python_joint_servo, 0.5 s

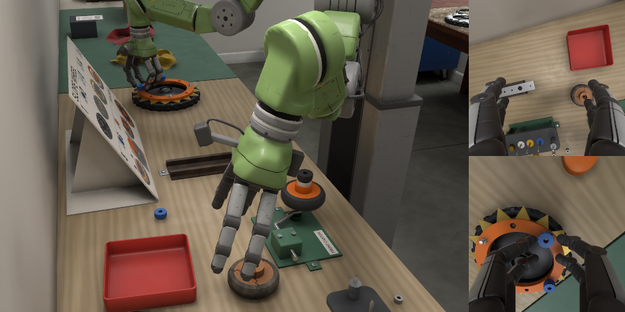R joints 42 4 18 76 139 121 144, 387 -476 876, 0 -1 -100, 68 -73 0, 31, tips 18 -24 147, 18 24 147, -18 22 146, -18 -22 146. L joints 54 12 11 101 138 147 149, 399 527 1030, 32 -1 -95, -26 -96 -8, 126, tips 18 74 147, 18 -74 147, -18 -74 147, -18 74 147. Torso joints 848. Base. Camera 556 1039 1438, -26 -84 -48, -96 29 1
right.servo_j([0.737, 0.067, 0.306, 1.332, 2.418, 2.104, 2.506])
right.gripper.move(0.031)
right.move_thumb(0.018, -0.024, 0.147)
right.move_index(0.018, 0.024, 0.147)
right.move_middle(-0.018, 0.022, 0.146)
right.move_ring(-0.018, -0.022, 0.146)
left.servo_j([0.951, 0.206, 0.197, 1.760, 2.403, 2.560, 2.596])
left.gripper.move(0.126)
left.move_thumb(0.018, 0.074, 0.147)
left.move_index(0.018, -0.074, 0.147)
left.move_middle(-0.018, -0.074, 0.147)
left.move_ring(-0.018, 0.074, 0.147)
torso.move(0.848)
base.move(0.000, 0.000, 0.000)

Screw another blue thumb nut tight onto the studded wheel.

right.servo_j([0.721, 0.089, 0.361, 1.228, 2.444, 2.061, 1.530])
right.move_middle(-0.018, 0.023, 0.146)
right.move_ring(-0.018, -0.023, 0.147)
